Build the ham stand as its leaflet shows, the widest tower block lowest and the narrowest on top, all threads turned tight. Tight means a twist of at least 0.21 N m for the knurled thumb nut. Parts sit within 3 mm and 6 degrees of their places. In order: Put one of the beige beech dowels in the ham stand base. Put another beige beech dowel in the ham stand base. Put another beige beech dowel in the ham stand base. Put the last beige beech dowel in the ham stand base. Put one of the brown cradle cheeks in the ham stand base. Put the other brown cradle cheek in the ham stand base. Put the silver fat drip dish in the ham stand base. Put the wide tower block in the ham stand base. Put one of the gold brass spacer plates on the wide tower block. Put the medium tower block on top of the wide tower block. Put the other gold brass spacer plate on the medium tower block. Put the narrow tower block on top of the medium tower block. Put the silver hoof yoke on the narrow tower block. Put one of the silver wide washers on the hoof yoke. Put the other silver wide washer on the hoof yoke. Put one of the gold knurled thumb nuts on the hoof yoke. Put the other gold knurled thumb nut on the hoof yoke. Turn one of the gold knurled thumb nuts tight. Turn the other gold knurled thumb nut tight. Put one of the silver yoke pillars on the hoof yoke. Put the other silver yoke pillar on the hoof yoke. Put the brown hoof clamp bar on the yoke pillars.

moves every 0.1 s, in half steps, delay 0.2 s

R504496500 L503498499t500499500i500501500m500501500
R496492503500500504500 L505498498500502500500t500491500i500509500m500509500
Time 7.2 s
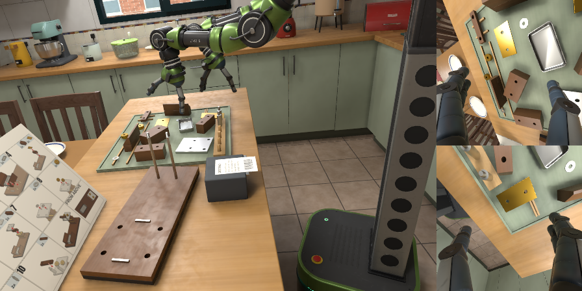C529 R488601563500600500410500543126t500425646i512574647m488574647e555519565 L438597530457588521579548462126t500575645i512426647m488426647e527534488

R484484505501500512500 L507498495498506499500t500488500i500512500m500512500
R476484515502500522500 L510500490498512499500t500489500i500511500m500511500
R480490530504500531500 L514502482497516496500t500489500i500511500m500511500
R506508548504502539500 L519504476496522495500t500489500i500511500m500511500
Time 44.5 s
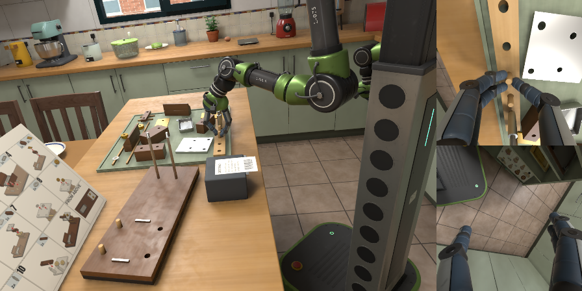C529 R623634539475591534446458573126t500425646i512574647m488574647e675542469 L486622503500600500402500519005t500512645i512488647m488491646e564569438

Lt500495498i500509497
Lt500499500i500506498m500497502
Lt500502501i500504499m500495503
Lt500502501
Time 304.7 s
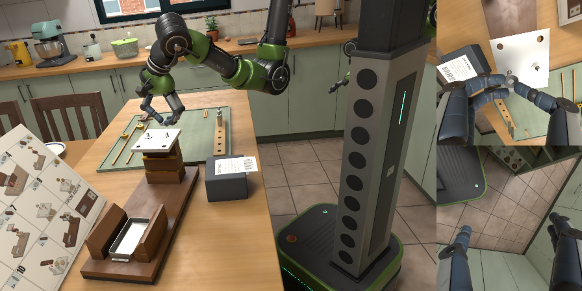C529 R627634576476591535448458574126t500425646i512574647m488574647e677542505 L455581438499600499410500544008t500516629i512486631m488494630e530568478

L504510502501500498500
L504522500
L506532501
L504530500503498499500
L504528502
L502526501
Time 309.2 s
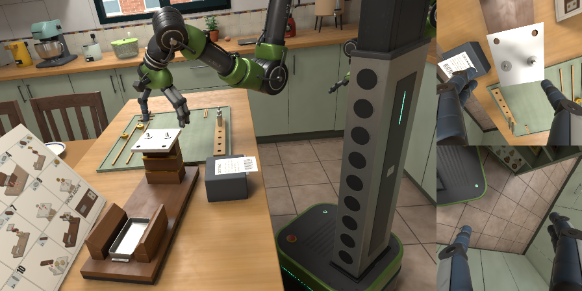C529 R627634576476591535448458574126t500425646i512574647m488574647e677542505 L453578442500600500411500547108t500563646i512438647m488439647e528568477

L427496649500540500500t500488500i500512500m500512500
L424500656500542500500t500489500i500512500m500511500
L423506658502542501500t500489500i500511500m500511500
L423510658502544501500t500488500i500512500m500512500
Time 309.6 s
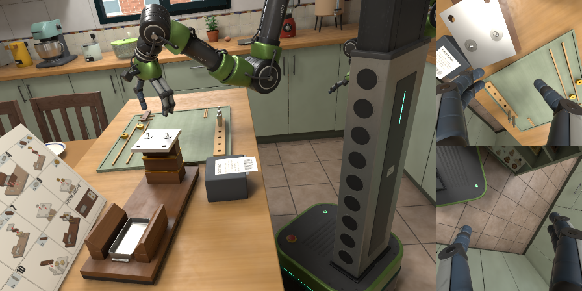C529 R627634576476591535448458574126t500425646i512574647m488574647e677542505 L444577462501600499422501563080t500549646i512452647m488452647e524567481

L423514658502544501500t500488500i500512500m500512500
L424520656502544501500t500488500i500512500m500512500
L424524656502542501500t500496499i500503499m500503499
L425530655502542501500t500488497i500509498m500509498
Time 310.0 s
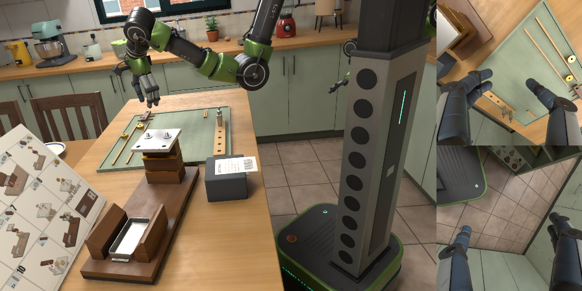C529 R627634576476591534448458574126t500425646i512574647m488574647e677542505 L432578485501600499438501579053t500536646i512466647m488465647e517566486

L425536655502542501500t500497499i500502499m500502499
L426542653501542503500t500489498i500509499m500509499
L427550651501542503500t500502501i500500501m500500501
L428560648501540503500t500495500i500503500m500504500
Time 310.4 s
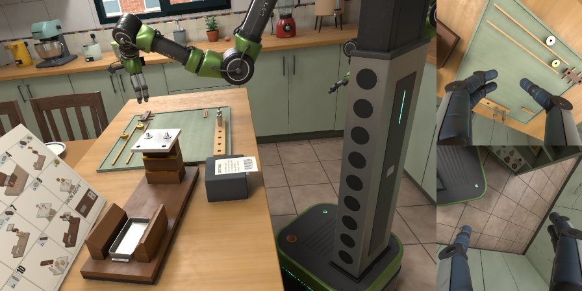C529 R627634576476591534448458574126t500425646i512574647m488574647e677542505 L420583509501600499457501590037t500527644i512473645m488472646e508562493

L429572641502538501500t500505502i500497501m500498501
L434586633504536502500
L444600615504532502500
L455612594503526504500t500502500
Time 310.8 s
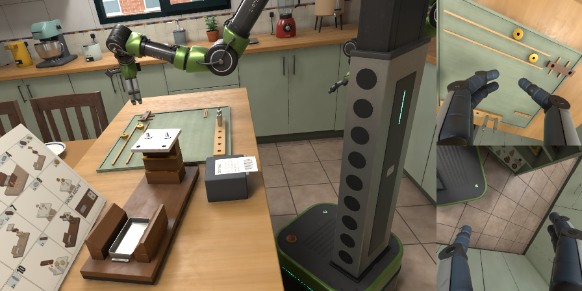C529 R627634576476591534448458574126t500425646i512574647m488574647e677542505 L409593531501600499477501597034t500525645i512474646m488475646e498556501

L470610565501518503500m500499500
L484594539501512503500
L493568517
L499538506
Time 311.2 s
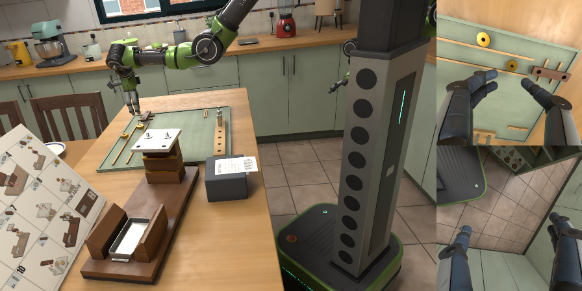C529 R627634576476591534448458574126t500425646i512574647m488574647e677542505 L402609546501600499491501600038t500529645i512473646m488473647e488547508

hold
hold
hold
hold
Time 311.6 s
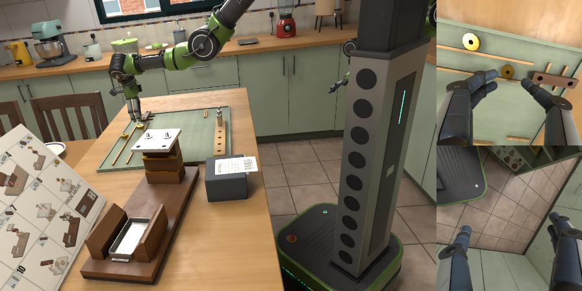C529 R627634576476591534448458574126t500425646i512574647m488574647e677542505 L402616547500600500493500600039t500529645i512473646m488473647e485544510

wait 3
L504496497
hold
hold
L504498497
hold
hold
L503506499500504500500
L503516499500510500500
